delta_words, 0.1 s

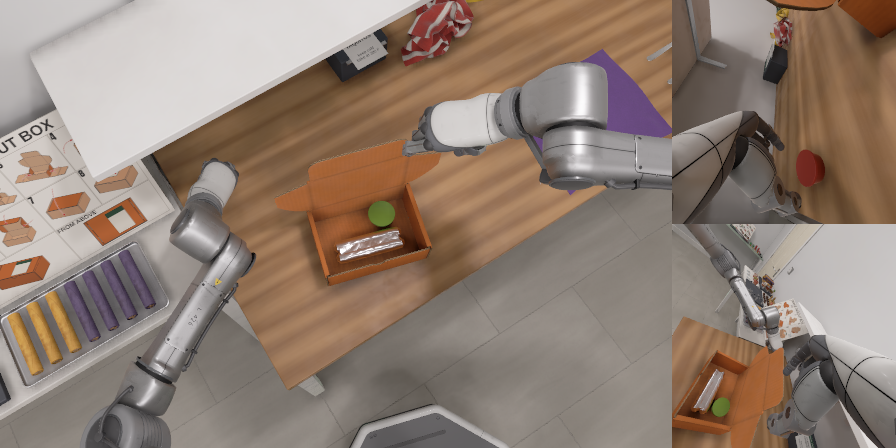R 125 800 387, -14 97 21, -99 -14 -1, 40, tips 12 12 134, 16 90 136, 7 47 80, -11 43 71. L -286 1076 449, -45 84 31, -46 7 -88, 44, tips 12 -9 134, 16 -92 135, 7 -47 80, -11 -43 71. Base. Camera 1136, -3 95 32, 100 3 0

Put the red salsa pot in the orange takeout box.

R right 0 open 1t500500500i500500500m500500499r500500500 L left 2 down 21 open 1t499500500i500500500m501500500r500500499 B500500500
